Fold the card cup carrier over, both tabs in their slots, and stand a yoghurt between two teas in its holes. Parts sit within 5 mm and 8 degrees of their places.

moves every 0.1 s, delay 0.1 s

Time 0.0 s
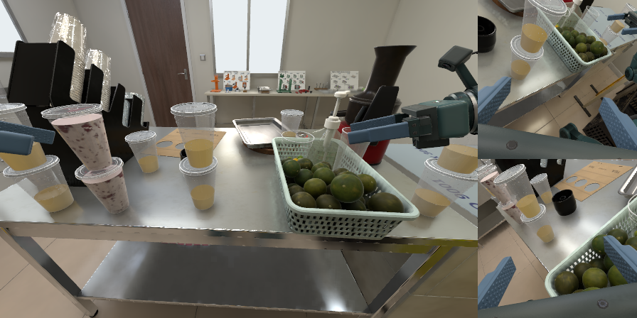C530 R555530328421540547555514582110e613575270 L437523300575547547562476425110e371566256 E505530

hold
E510501
E534502
E567504
E599506
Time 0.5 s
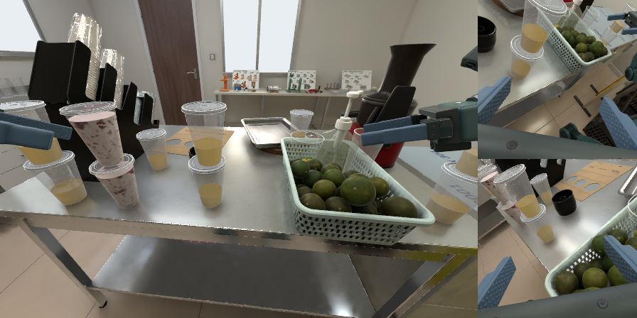C530 R567530320427540556565514575110e618575255 L446523307580547537552476418110e376565272 E512530

E620508
E625509
E613508
E587506
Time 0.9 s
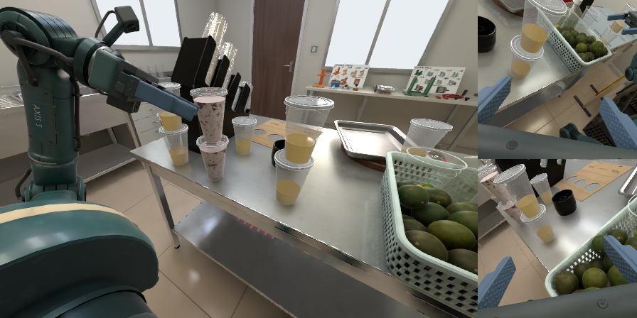C532 R605529274465540585594514532110e616574192 L494522323588547492504476403110e415564328 E542532

E552503
hold
hold
hold
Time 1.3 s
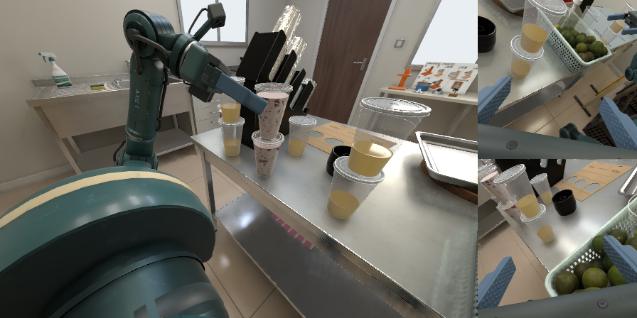C533 R612529254481540590598514515110e609574172 L511522322585547477487476404110e434564341 E552533

hold
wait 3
R500497500e500497500 L500497500e500497500
R500491500e500491500 L500491500e500491500
R500486500e500486500 L500486500e500486500
